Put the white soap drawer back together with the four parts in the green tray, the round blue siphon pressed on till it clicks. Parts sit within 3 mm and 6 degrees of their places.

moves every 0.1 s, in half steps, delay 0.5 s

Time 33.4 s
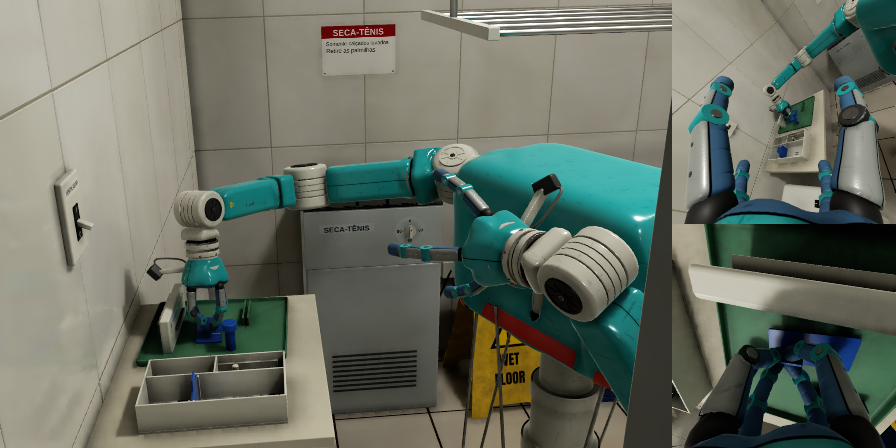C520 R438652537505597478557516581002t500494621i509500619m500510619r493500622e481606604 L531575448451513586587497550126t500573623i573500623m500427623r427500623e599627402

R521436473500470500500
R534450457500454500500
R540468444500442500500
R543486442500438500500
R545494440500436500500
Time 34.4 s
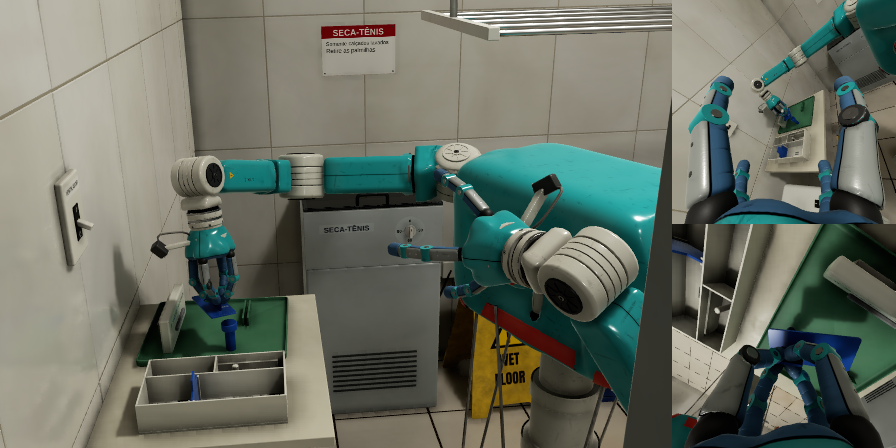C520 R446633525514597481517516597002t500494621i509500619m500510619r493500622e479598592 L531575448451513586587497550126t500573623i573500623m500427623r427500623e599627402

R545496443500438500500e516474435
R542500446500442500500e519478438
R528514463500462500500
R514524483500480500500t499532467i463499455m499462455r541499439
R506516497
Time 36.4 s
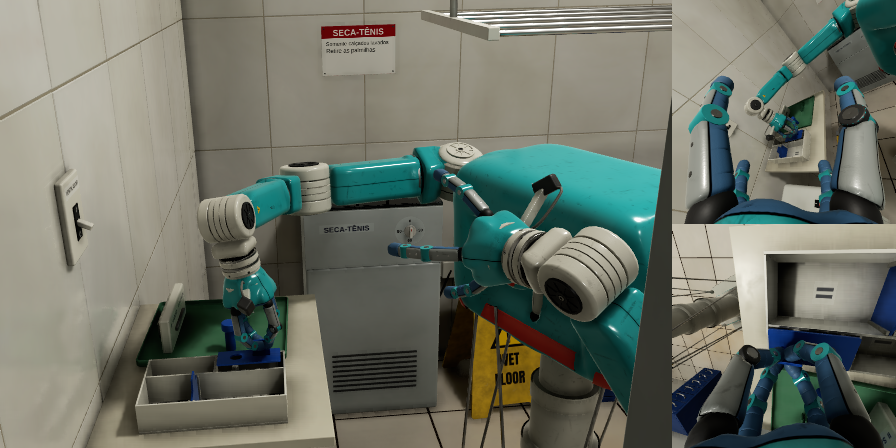C520 R468639497523597498423520561002t500494621i509500619m500510619r493500622e482595564 L531575448451513586587497550126t500573623i573500623m500427623r427500623e599627402

R501502499514500503500t499531468i463499455m498462455r541499438
R500504494517500503500t499531468i463499455m498462455r541499438
R500508494516500501500t499531468i463499455m498462455r541499438
R500510497510500501500t499531468i463499456m498462455r541499438
R500498500500500500500t499531468i463499456m498462455r541499438
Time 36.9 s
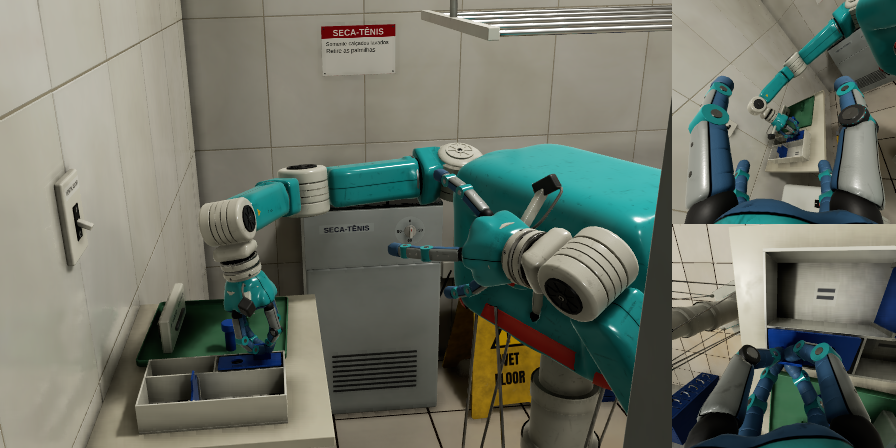C520 R468641497523597495423522560002t500494621i509500619m500509619r493500622e482597567 L531575448451513586587497550126t500573623i573500623m500427623r427500623e599627402

R501498501500500500500t499531469i463499456m498462456r541499438
Rt499531469i463499456m498463456r541499438
R501498501t499531469i463499456m498463456r541499438
Rt499531469i463499456m498463456r541499438
Rt499531469i463499456m498463456r541499438
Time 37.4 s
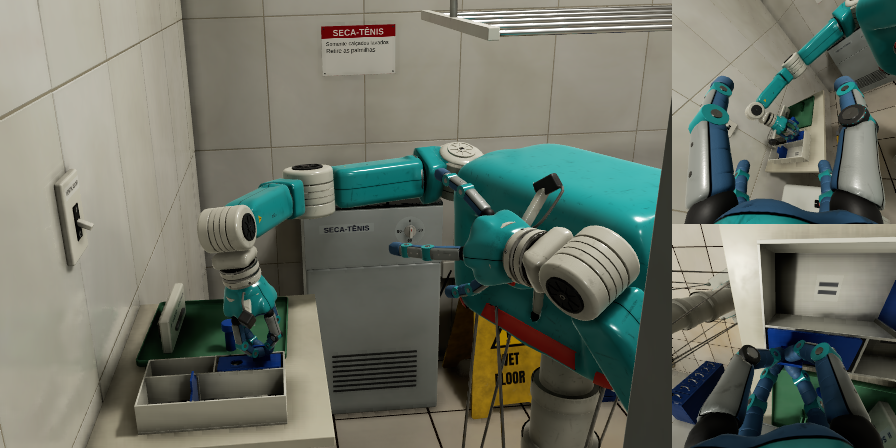C520 R468642497522597506423513562002t500494620i509500618m500510619r493500622e484595559 L531575448451513586587497550126t500573623i573500623m500427623r427500623e599627402

Rt499531469i463498456m498463456r541499438
R501494501503502500500t499531469i463498456m498463456r541499438
R501488501t499531469i463498456m498463456r541499438
R503488500t499531469i463498456m498463455r541499437
Rt499531469i463498456m498463455r541499437
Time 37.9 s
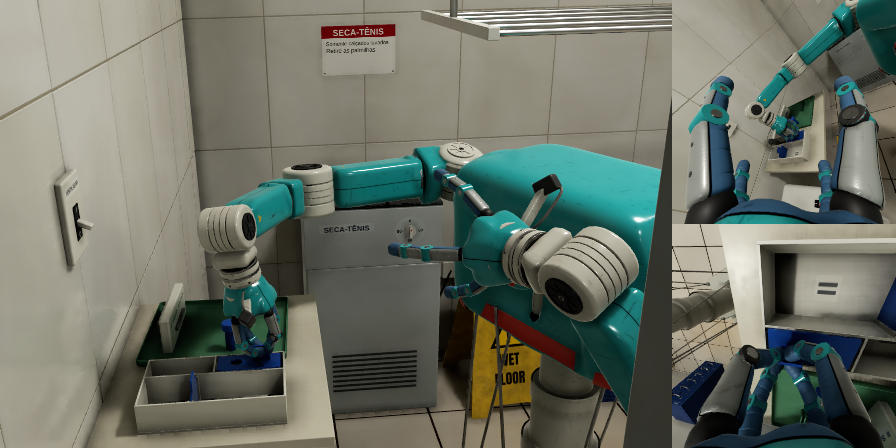C520 R468642497522597506423514562002t500494620i509500618m500510619r493500622e484595560 L531575448451513586587497550126t500573623i573500623m500427623r427500623e599627402

Rt499531469i463498456m498463455r541499437
R501496501t499531469i463498456m498463455r541499437
Rt499531469i463498456m498463455r541499437
R500498503492498500500t498531470i463498457m498463456r541499438
R501500504486498500500t498531470i463498457m498463456r541499438
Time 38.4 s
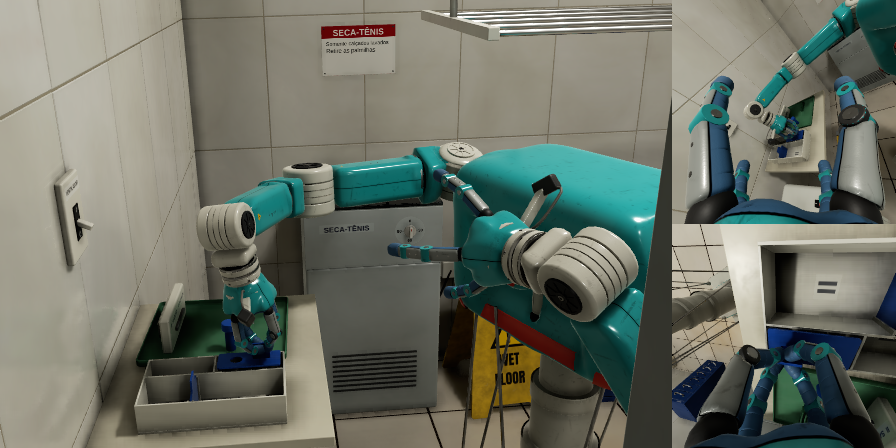C520 R468640497522597507423513563002t500494621i509500618m500509619r493500622e484594559 L531575448451513586587497550126t500573623i573500623m500427623r427500623e599627402

R501502504489498500500t498531470i463498457m498463456
R501502501t498531470i463498457m498463456r541499438
R501502504500500500500t498531470i464498457m498463456r541499437
R500502506503500500500t498531470i464498457m498463456r541499437
R500502503510500501500t498531470i464498457m498463456r541499437
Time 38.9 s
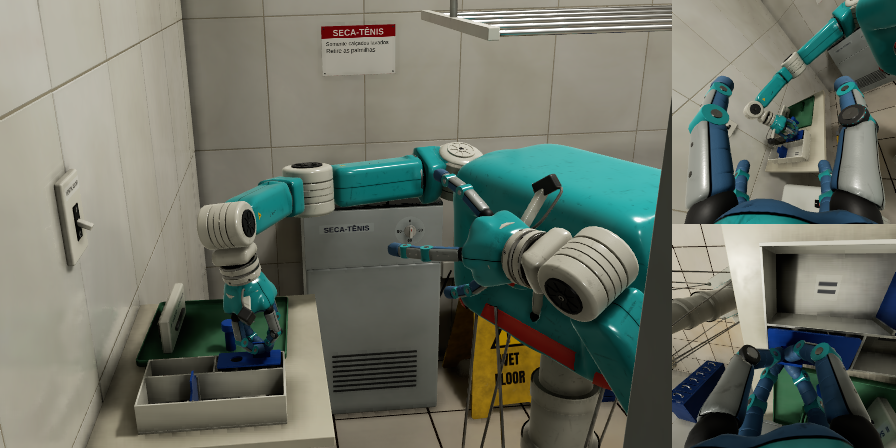C520 R468640496522597505423514562002t500494621i509500618m500509619r493500622e484594560 L531575448451513586587497550126t500573623i573500623m500427623r427500623e599627402

R501502496516500501500t498531470i464498457m498463456r541499437
R501504493517500503500t498531470i464498457m498463456r541499437
R501506496514500503500t498531470i464498457m498463456r541499437
R500506497507500501500t498531470i464498457m498463456r541499437
R500506500503500500500t498531470i464498457m498463456r541499437
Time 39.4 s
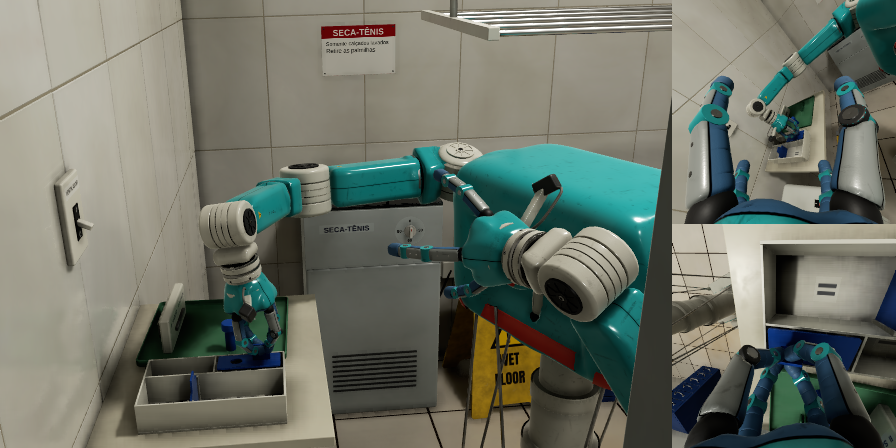C520 R468642498522598501422517561002t500494621i509500618m500509619r493500622e482596564 L531575448451513586587497550126t500573623i573500623m500427623r427500623e599627402

R500504500t498531470i464498457m498463456r541499437
R501504501t498531470i464498457m498463456r541499437
R503502500t498531470i464498457m497463456r541499437
Rt498530470i464498457m497463456r541499436
Rt498530470i464498457m497463456r541499436
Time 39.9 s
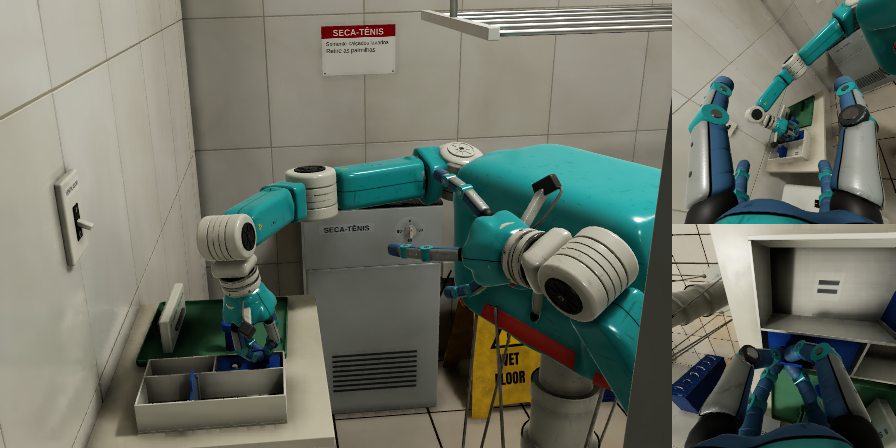C520 R468644496521597513422508562002t500494621i509500618m500509619r493500622e486595555 L531575448451513586587497550126t500573623i573500623m500427623r427500623e599627402

Rt498530470i464498457m497463456r541499436
Rt499526478i468499468m499467467r540499452
Rt499511493i485499490m498484490r521499485
R500502500t500499500i501500500m500501500r499500500
R499502501t500499500r499500500
Rm500501500
